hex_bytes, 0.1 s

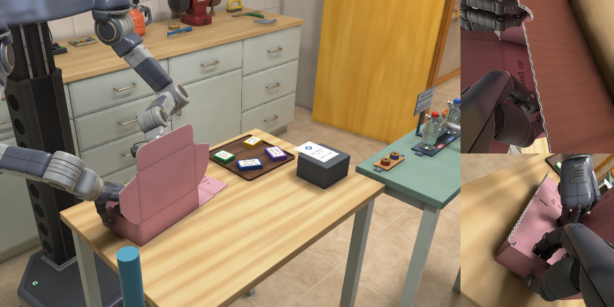R -282 698 924, 2 100 3, 61 -4 79, 20, tips 15 33 125, 24 68 125, 7 68 125, -10 40 67, -21 40 59. L -131 711 1039, 63 75 -21, 30 1 95, 0, tips 14 -36 124, 24 -48 125, 6 -46 123, -10 -43 56, -22 -42 51. Base. Camera 741, 0 48 88, 100 -1 0

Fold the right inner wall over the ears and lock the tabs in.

80080680B8DC800804D5E8008138008008008007FD80680F800800800800800800800800800800800800FE6800800800800800800800800800800800800800800800800800800
